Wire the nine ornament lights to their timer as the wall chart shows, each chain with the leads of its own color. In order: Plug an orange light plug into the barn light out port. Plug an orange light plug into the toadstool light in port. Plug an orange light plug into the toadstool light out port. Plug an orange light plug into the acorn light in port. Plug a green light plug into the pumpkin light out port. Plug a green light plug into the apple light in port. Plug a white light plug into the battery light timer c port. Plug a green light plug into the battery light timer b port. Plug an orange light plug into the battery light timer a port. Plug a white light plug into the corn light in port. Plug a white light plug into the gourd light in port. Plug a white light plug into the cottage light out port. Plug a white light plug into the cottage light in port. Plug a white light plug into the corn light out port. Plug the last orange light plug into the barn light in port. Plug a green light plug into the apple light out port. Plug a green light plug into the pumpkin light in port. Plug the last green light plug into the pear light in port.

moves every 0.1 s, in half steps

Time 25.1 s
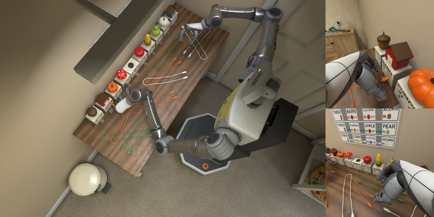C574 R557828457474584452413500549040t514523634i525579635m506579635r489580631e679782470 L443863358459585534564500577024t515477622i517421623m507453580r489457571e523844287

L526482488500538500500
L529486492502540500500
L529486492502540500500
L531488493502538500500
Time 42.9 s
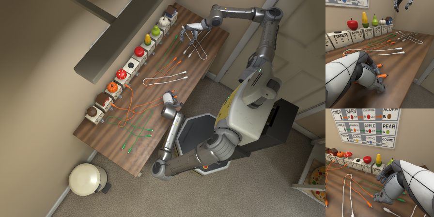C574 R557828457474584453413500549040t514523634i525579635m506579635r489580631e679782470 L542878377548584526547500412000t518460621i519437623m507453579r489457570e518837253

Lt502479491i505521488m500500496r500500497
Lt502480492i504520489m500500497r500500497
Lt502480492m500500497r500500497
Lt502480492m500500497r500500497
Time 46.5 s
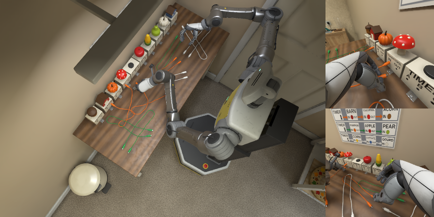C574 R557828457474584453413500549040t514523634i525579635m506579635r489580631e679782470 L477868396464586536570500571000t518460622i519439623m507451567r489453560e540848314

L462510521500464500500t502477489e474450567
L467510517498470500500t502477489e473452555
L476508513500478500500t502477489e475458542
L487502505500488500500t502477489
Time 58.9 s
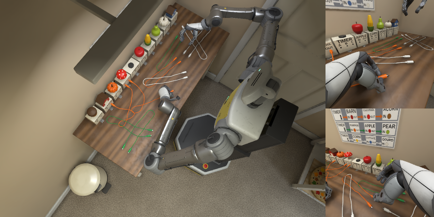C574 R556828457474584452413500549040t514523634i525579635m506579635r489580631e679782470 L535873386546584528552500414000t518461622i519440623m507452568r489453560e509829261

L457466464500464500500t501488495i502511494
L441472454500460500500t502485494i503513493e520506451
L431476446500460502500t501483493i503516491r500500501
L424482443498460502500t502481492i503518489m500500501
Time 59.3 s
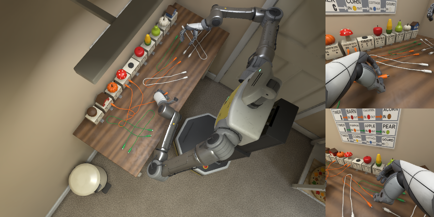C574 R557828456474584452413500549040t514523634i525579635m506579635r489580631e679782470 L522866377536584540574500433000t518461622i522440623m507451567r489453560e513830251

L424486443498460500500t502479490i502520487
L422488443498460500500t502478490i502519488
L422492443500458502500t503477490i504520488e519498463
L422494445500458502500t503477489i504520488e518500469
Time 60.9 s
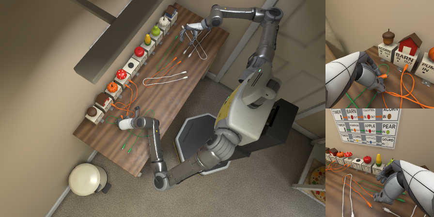C574 R557828456474584453413500549040t514523634i525579635m506579635r489580631e679782470 L453865334479586547590499543000t518461622i519440623m507451568r489453560e520832240

L414508462498460502500t503477489e483506545
L412510464498458500500t503477489e479506552
L416512471498458500500t503477489e475504563
L424512482498458500500t503477489e475504571
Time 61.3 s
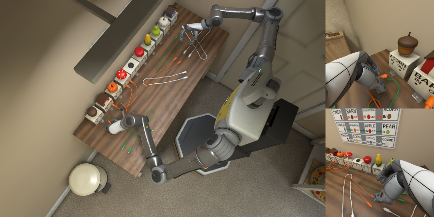C574 R557828456474584453413500549040t514523634i525579635m506579635r489580631e679782470 L436867327468586539576499565000t518461622i519440623m507451568r489453560e516833249

L439512491498460500500t503477489e476502577
L455512502498466500500t503477489
R502498498 L471510506498476500500t503477489
L485504505500486500500t503477489
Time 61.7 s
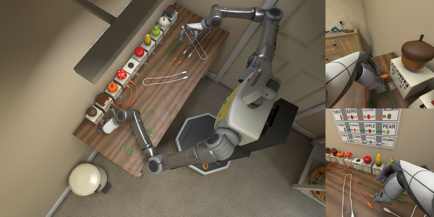C574 R556828457474584453413500549040t514523634i525579635m506579635r489580631e679782470 L424870326459587528556500583000t518461622i519440623m507451568r489453560e512833263

L496500501t503479490i504518490
Lt502485494i503513494m500500499r500500499
Lt501490496i501508497
Lt501490496
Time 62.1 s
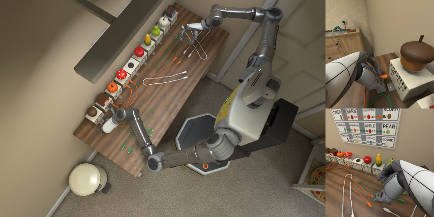C574 R557828456474584453413500549040t514523634i525579635m506579635r489580631e679782470 L423870326458587527554500584000t518461622i522440623m507451567r489453560e512833264

hold
hold
L498500500501496504500
L495500505504492507500
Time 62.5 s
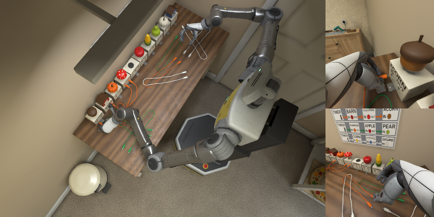C574 R557828456474584453413500549040t514523634i525579635m506579635r489580631e679782470 L423870327457586527553500585000t518461622i519439624m507451567r489453559e512834265

L493502508
L491500506
L493498504
L494498501
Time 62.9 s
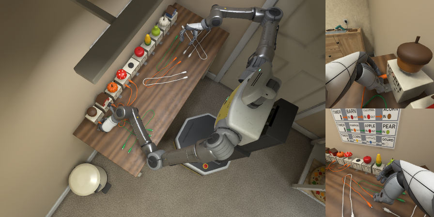C574 R557828457474584453413500549040t514523634i525579635m506579635r489580631e679782470 L421870328454585527551500586000t518461622i519439624m507451567r489453559e512834268

L496500501t501489496i502511495m500500501r500500501
L494500501t502486495i503513493
L494500501t502484493i503515491
L495498503t502482492i503517490
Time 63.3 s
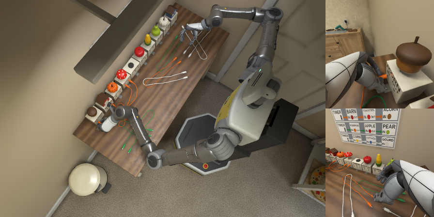C574 R557828456474584453413500549040t514523634i525579635m506579635r489580631e679782470 L420870328454585527551500586000t518461622i521440623m507451568r489453560e512834268

L495498503t503480491i503519489
L495498503t503477490i503521488
L492498502500498502500t503477489i504520488
L492498502t503477489
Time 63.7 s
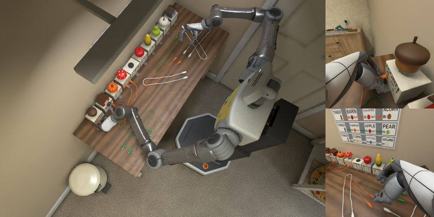C574 R557828456474584453413500549040t514523634i525579635m506579635r489580631e679782470 L420870329454585527551500586000t518461622i519440623m507451568r489453560e511833269

L491500504t503477489
L491500504t503477489
L489498505t503477489
Lt503477489
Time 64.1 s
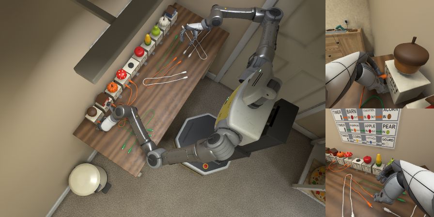C574 R557828456474584453413500549040t514523634i525579635m506579635r489580631e679782470 L419870329454584527550501586000t518461622i520440623m507451568r489453560e511833270

L495498503t503477489
Lt503477489
L498498498t503477489
L502498498t503477489
L503498497t503477489
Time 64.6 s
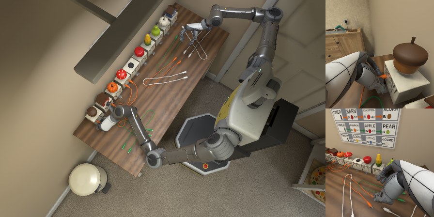C574 R557828457474584453413500549040t514523634i525579635m506579635r489580631e679782470 L419870329453584527550501586000t518461622i520440623m507451568r489453560e511833270

Lt503477489
L502498498t503477489
Lt503482492i503516491m500500499r500500499
Lt502487495i501510495
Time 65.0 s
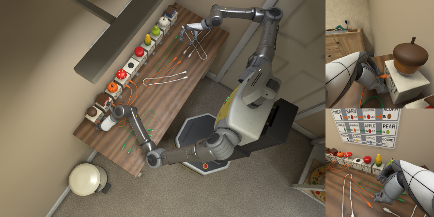C574 R557828456474584453413500549040t514523634i525579635m506579635r489580631e679782470 L419870329454584527550501586000t518461622i519440623m507451567r489453560e511833270

Lt502489496i502508497
hold
L501500496
hold
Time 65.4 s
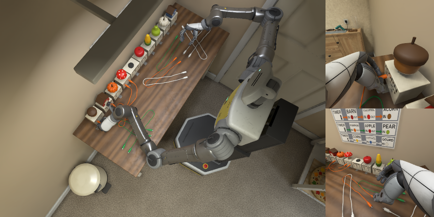C574 R557828457474584453413500549040t514523634i525579635m506579635r489580631e679782470 L419870329453584527550501586000t518461622i520439624m507451567r489453559e511833270

L502500498
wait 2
R501496496498502502500
R498492492495504503500
R492486483487506505500
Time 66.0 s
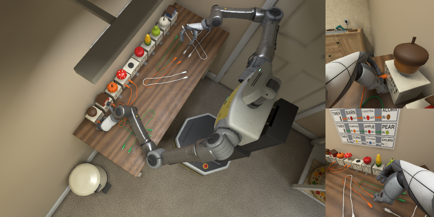C574 R556827456472583451413500550040t514523634i525579635m506579635r489580631e679782469 L419870329453584527550501586000t518461622i520439624m507451567r489453559e511834270

R484476475475510508500
R479464468464516512500e494516499
R473452463454522514500e496508501
R471442459442526517500e494514499
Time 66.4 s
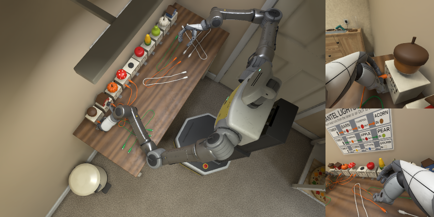C574 R551820450460567437419507558040t514523634i525579635m506579635r489580631e679784469 L419870329453584527550501586000t518461622i520439624m507451567r489453559e511834270

R467432462430528517500e496520499
R467422470418532518500e493524497 Lt502487495i501512494m500500501r500500501
R469414480406536519500e499524496 Lt503490496i501510495
R471412496393540517500 Li501509495
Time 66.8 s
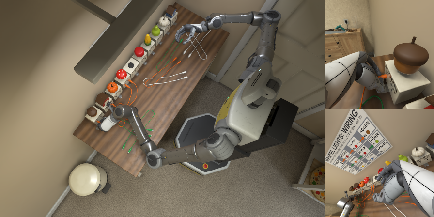C574 R543802443439519423431535563040t514523634i525579635m506579635r489580631e679787469 L419870329454584527550501586000t518461622i519439624m507451568r489453560e511834270

R475416516382542514500
R479426535372542512500 Lt503488495i502510495
R485444552363542510500 Lt503490496i502509496
R492468567356542505500
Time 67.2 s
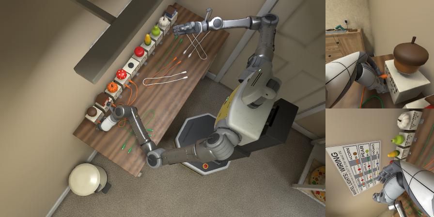C574 R538784452420456459443576530040t514523634i525579635m506579635r489580631e678793467 L419870329454584527550501586000t518461622i519439623m507451568r489453560e511834270

R502500573349542502500
R508534572342544500500
R514570563339546496500
R519592551341548496500e492528493
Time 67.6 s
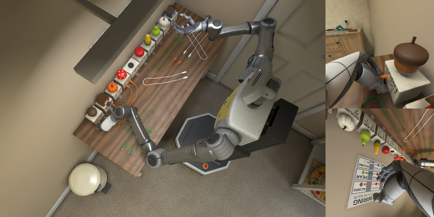C574 R538790470419458541442570458040t514523634i525579635m506579635r489580631e679800465 L419870329454584527550501586000t518461622i520439624m507451568r489453560e511834270

R520592547349552500500e486534493
R519586539358554505500e480542492
R517584523366556507500e474546491
R511576504373554509500e469548490
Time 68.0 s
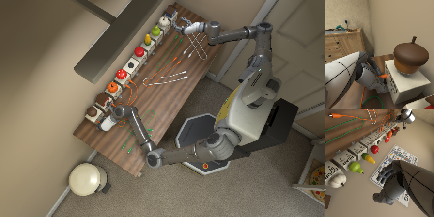C574 R543813481444526579420508441040t514523634i525579635m506579635r489580631e676808463 L419870329453584527550501586000t518461622i520439624m507451568r489453560e511834270

R499558486385550515500e461548490 Lt503489496i501511495
R490546474393548517500e457546491 Lt503490496i501509495
R485538469401548518500e455544491 Lt503490496
R482534463405546515500e455542489 Lt503490496
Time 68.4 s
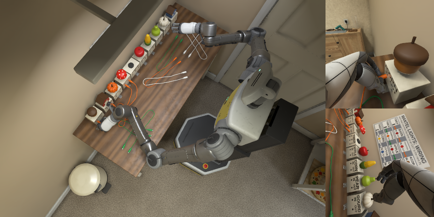C574 R542826476463577552407466484040t514523634i525579635m506579635r489580631e669818461 L419870329454584527550501586000t518461622i519439623m507451568r489453560e511834270

R479528462411544513500e455538489 Lt503490496i502509496
R479522460419542512500e457534489
R481516459424540510500e459532489
R481514459430536507500e461528490
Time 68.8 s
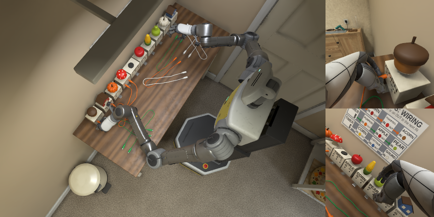C574 R538833466466594509413465536040t514523634i525579635m506579635r489580631e660825458 L419870329453584527550501586000t518461622i520439624m507451568r489453560e511834270

R482510463438534505500e463524492
R483508467446530504500e465520491
R485504469453528502500e467518491
R488502472461524500500e472514492
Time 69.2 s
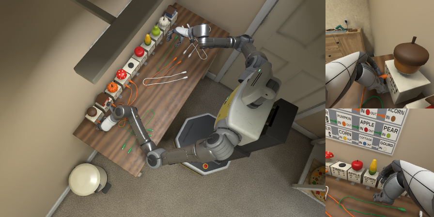C574 R534835458462590478426484565040t514523634i525579635m506579635r489580631e654830456 L419870329454584527550501586000t518461622i520439624m507451568r489453560e511834270

R491502477467518499500e476510495
R492502483475514499500e481508496
R493500487484512500500e483506498
R496498491490506500500
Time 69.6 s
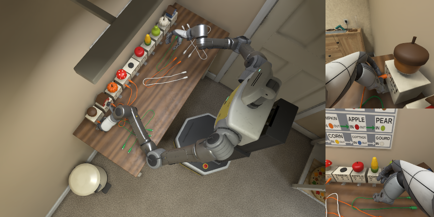C574 R532835453459585466434498575040t514523634i525579635m506579635r489580631e651832455 L419870329454584527550501586000t518461622i520439624m507451568r489453560e511834270

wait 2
R502498500500500500500
hold
Lt502494498i500506498
Lt500499500i500501500
L503498497t500501500i500499500
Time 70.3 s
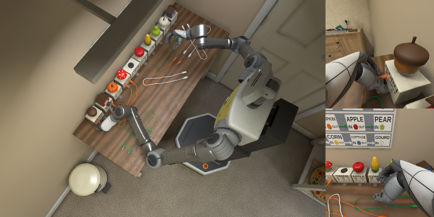C574 R532835453459584464435500576040t514523634i525579635m506579635r489580631e650832455 L419870329453584527550501586000t518461622i519439624m507451568r489453560e511834270

hold
L502500498t500501499i500499499
Lt500501500
Lt499504500i500496500
Lt499509500i499492500m500501505r500502504
